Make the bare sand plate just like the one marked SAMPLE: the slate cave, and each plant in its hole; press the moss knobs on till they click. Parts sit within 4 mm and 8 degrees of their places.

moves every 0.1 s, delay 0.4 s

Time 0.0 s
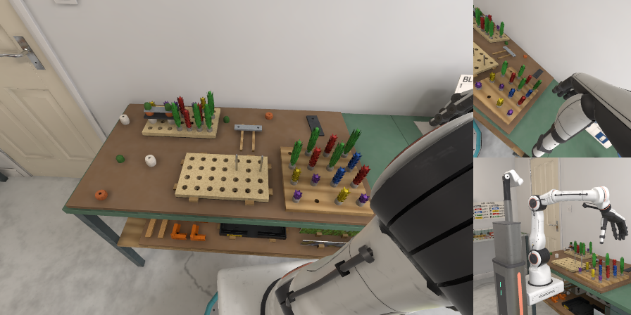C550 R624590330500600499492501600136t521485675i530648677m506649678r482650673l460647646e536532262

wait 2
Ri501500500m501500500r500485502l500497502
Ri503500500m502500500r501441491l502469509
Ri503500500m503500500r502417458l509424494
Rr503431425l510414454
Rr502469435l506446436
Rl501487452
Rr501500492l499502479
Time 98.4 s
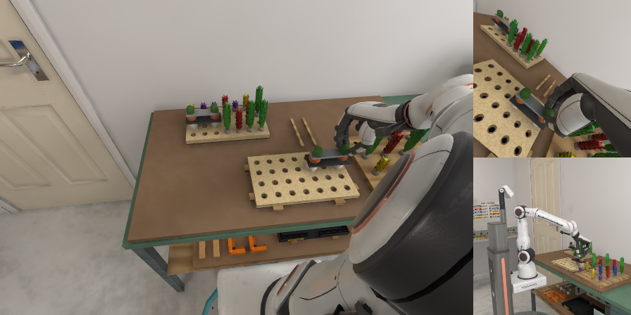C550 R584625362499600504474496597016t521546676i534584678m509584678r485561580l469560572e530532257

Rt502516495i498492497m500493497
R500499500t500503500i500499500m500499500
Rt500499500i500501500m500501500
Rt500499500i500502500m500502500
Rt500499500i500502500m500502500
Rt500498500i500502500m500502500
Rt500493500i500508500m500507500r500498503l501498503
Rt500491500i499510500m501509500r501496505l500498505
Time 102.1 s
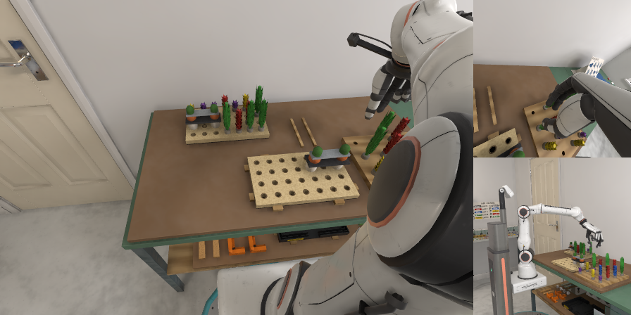C550 R602603380501600499571500571032t521540677i534593678m509593678r486557594l470556584e535532262

B467454499
B465450500
B462447500
B462447500
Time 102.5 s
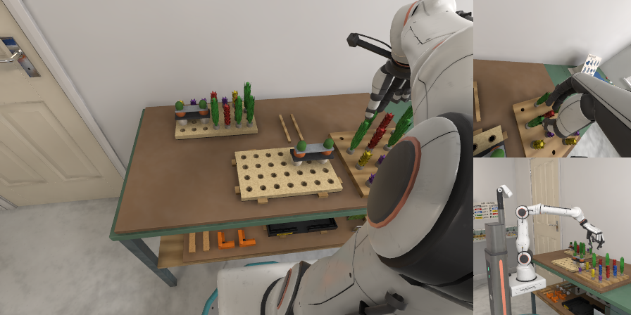C550 R602604380501600499571500571032t521540677i534593678m509593678r486557594l470556584e535532262

B464449499
B467452499
B471459500
B474464500
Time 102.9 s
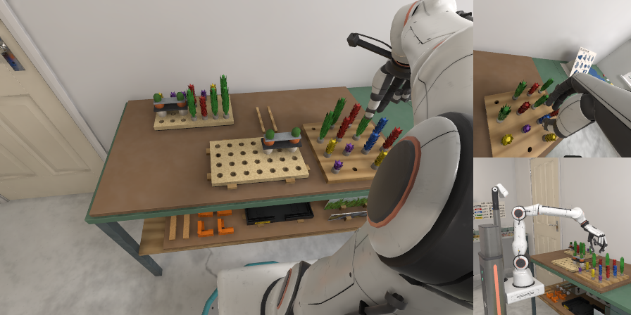C550 R602603380501600499571500571031t521540677i534593678m509593678r486557594l470556584e534532262

B480472500
B486480500
R499500500500500500500 B493490500
hold
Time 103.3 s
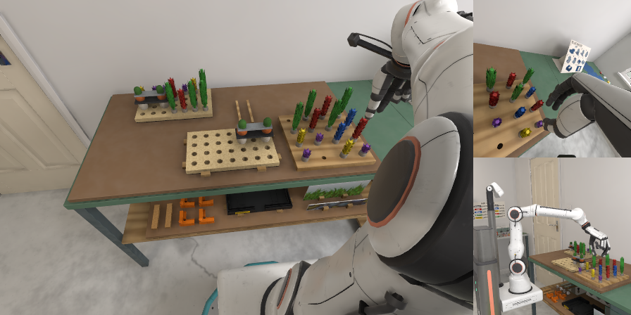C550 R602604380501600499571500571031t521540677i534593678m509593678r486557594l470556584e534532263

hold
hold
hold
hold
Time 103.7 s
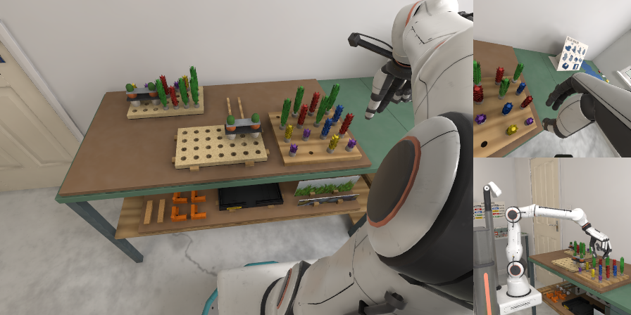C550 R602604380500600499571500571031t521540677i534593678m509593678r486557594l470556584e534532262

R500505500
R500514500
R499526500
R499536501
R499542501
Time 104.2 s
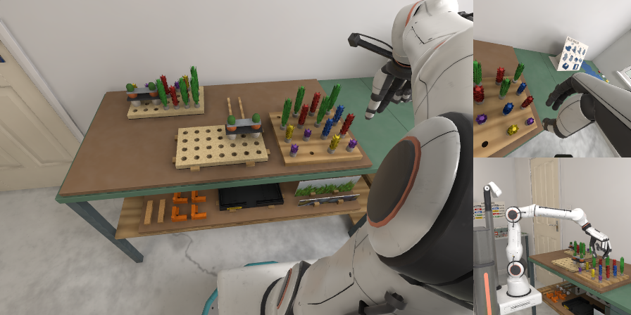C550 R602604380501600499571500571031t521540677i534593678m509593678r486557594l470556584e534532262

R499540500
R499533500
R500522500501500500500
R500513499
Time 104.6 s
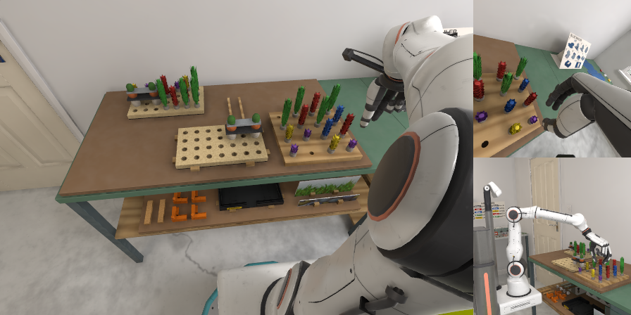C550 R602617380500600499571501571031t521540677i534593678m509593678r486557594l470556584e536532265

R500507499
R500503499
R500502500
hold
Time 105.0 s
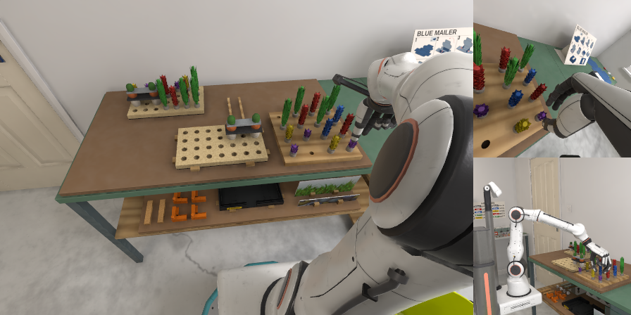C550 R602630380500600499570501571031t521540677i534593678m509593678r486557594l470556584e537533267

hold
R500499499
R500505500
R500513501t500502500i500498500m500499500
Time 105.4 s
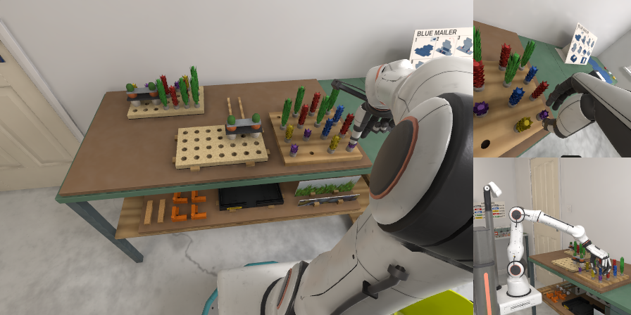C550 R602632380500600499570500571031t521540677i534593678m509593678r486557594l470556584e537533268

R499518501500499500500t500506500i500493500m500494500
R500516501t500506500
R500509500t500506500i500493500m500494500
R500503499t500506500i500493500m500494500
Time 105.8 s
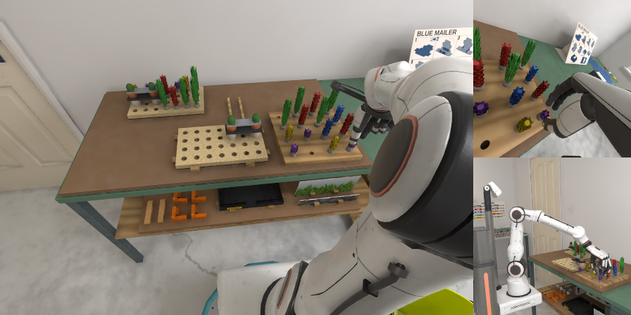C550 R602634381500600499570500571031t521541677i534592679m509593678r486557594l470556584e538533269

Rt500501499i500497499m500499499
Rt501505498i499497498m500498498r500500499
Rt501509497i499496498m500497498r500500496l500500497
Rt501512497i499494498m500495498l501500496
